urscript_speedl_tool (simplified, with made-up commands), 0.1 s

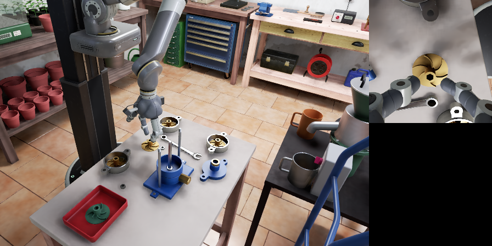R -107 651 837, 0 100 0, -59 0 81, 30, tips 0 -28 175, 30 123 158, 0 26 178, -30 124 158. Camera 713, 3 58 82, 100 -5 0

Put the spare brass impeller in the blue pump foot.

speedl(in_tool([-0.003, 0.004, 0.024, 0.00, 0.00, 0.00]), a=5)
rq_move(204)
set_thumb([0.000, 0.000, 0.000])
set_index([0.000, 0.000, 0.000])
set_middle([0.000, 0.000, 0.000])
set_ring([0.000, 0.000, 0.000])
